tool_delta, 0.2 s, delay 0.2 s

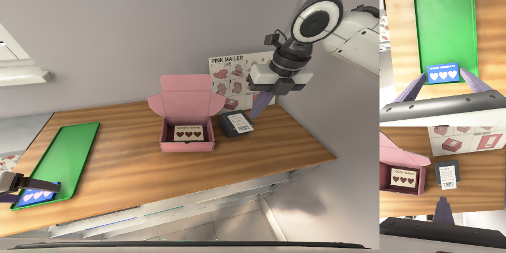R 220 294 323, 0 99 14, 100 0 0, 0. L -532 480 120, -4 99 16, 96 0 27, 112. Base. Head 0 48. Camera 1356, 0 74 67, 100 0 0

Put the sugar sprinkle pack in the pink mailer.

R500500500 L499500503500501500449 B500500500 E500500
